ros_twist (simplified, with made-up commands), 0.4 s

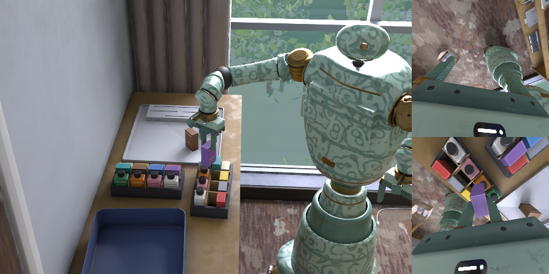R 491 -293 204, 0 0 -100, 25 -97 0, 30. L 284 358 217, 0 0 -100, 0 -100 0, 110. Base. Camera 1547 914 1352, -54 -62 -57, -76 65 0

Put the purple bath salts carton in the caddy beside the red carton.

right_twist: {linear: {x: 0.066, y: 0.093, z: 0.001}, angular: {x: 0.01, y: 0.01, z: 0.72}}
right_gripper: {position: 0.027}
left_twist: {linear: {x: 0.000, y: 0.000, z: 0.000}, angular: {x: 0.00, y: 0.00, z: 0.00}}
left_gripper: {position: 0.110}
cmd_vel: {linear: {x: 0.000, y: 0.000}, angular: {z: 0.000}}
